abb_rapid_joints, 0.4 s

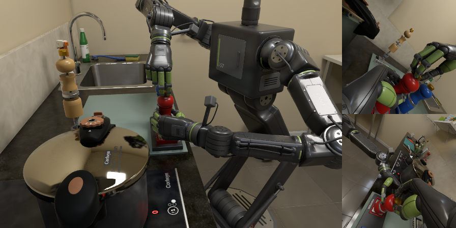R joints 119 13 -103 96 105 -48 22, 427 108 198, 0 -3 -100, 46 89 -3, 15, tips 15 33 124, 25 62 125, 6 63 124, -10 42 56, -22 41 51. L joints 24 58 -35 109 141 -34 7, 431 117 128, -26 -96 -8, -97 26 -1, 26, tips 15 -25 124, 20 -67 126, 5 -67 125, -13 -72 122, -28 -65 109. Torso joints 430. Base. Camera 747 791 487, -40 -80 -44, -89 45 0
T_ROB_R: MoveAbsJ [119.2,12.6,-102.5,96.4,104.8,-48.4,21.5], vmax, fine, tool0;
T_ROB_R: g_MoveTo 14.7;
T_ROB_R: Set_thumb [15.4,32.6,123.6];
T_ROB_R: Set_index [24.7,62.2,125.4];
T_ROB_R: Set_middle [6.0,62.5,124.4];
T_ROB_R: Set_ring [-10.3,41.9,56.3];
T_ROB_R: Set_little [-21.7,41.3,51.5];
T_ROB_L: MoveAbsJ [24.4,58.4,-35.5,109.2,140.6,-34.0,6.6], vmax, fine, tool0;
T_ROB_L: g_MoveTo 26.4;
T_ROB_L: Set_thumb [15.2,-25.3,124.1];
T_ROB_L: Set_index [20.2,-66.8,125.6];
T_ROB_L: Set_middle [4.8,-66.7,125.0];
T_ROB_L: Set_ring [-13.2,-71.6,122.0];
T_ROB_L: Set_little [-28.1,-65.1,109.2];
Set_torso [430.0];
Set_base [0.0,0.0,0.0];

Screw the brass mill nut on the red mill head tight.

T_ROB_R: MoveAbsJ [134.3,1.8,-113.2,100.2,94.1,-55.2,78.2], vmax, fine, tool0;
T_ROB_R: g_MoveTo 0.0;
T_ROB_R: Set_thumb [17.1,48.2,118.7];
T_ROB_R: Set_index [22.5,52.3,122.5];
T_ROB_R: Set_middle [5.8,55.8,121.7];
T_ROB_R: Set_ring [-10.6,42.1,55.7];
T_ROB_R: Set_little [-21.4,41.4,51.4];
T_ROB_L: MoveAbsJ [24.5,58.6,-35.7,109.4,140.6,-33.9,7.2], vmax, fine, tool0;
T_ROB_L: g_MoveTo 11.7;
T_ROB_L: Set_thumb [17.3,-54.9,113.9];
T_ROB_L: Set_index [20.1,-46.7,118.7];
T_ROB_L: Set_middle [4.8,-54.2,119.5];
T_ROB_L: Set_ring [-12.6,-67.7,120.7];
T_ROB_L: Set_little [-31.6,-63.1,109.0];
Set_torso [429.0];
Set_base [0.1,0.1,0.0];
